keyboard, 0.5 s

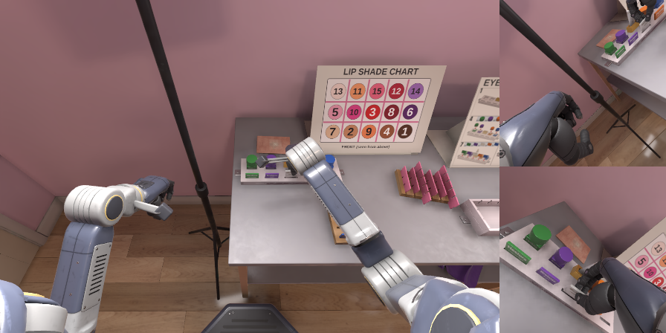R 142 604 443, 16 99 0, 0 0 100, 0, tips 15 39 124, 24 54 125, 6 54 125, -10 42 56, -22 42 51. L -227 566 295, 0 100 0, -20 0 -98, 11, tips 17 -29 107, 17 -65 108, 6 -43 74, -10 -40 66, -22 -39 59. Base. Head 0 53. Camera 663, 0 80 60, 100 0 0

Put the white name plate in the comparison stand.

R> a1 f7 s1 j4 thumb -1 0 0 ring 0 1 0 L> x1
